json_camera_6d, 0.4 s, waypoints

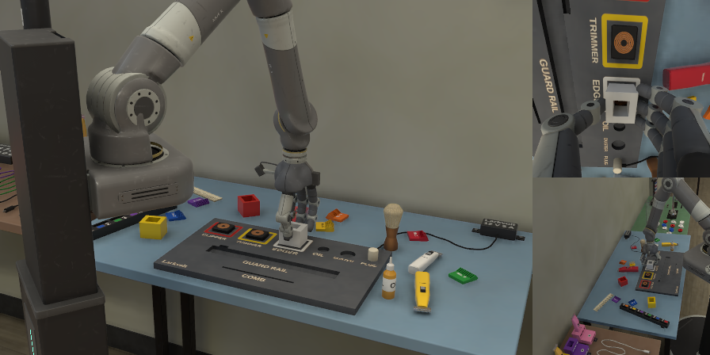R 68 122 1656, 0 94 34, 42 -31 85, 45, tips 0 -35 175, 30 33 178, 0 33 178, -30 33 178. Base. Camera 732, 0 -94 -33
{"arm": {"position": [0.068, 0.122, 1.656], "rotation": [-0.905, -0.147, 0.398, 0.425, -0.307, 0.852], "gripper": 0.045, "thumb": [0.000, -0.035, 0.175], "index": [0.030, 0.033, 0.178], "middle": [0.000, 0.033, 0.178], "ring": [-0.030, 0.033, 0.178]}, "base": [0.000, 0.000, 0.000]}

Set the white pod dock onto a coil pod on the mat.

{"arm": {"position": [0.068, 0.124, 1.657], "rotation": [-0.905, -0.147, 0.398, 0.424, -0.308, 0.852], "gripper": 0.032, "thumb": [0.000, -0.034, 0.175], "index": [0.030, 0.033, 0.178], "middle": [0.000, 0.033, 0.178], "ring": [-0.030, 0.033, 0.178]}, "base": [0.000, 0.000, 0.000]}
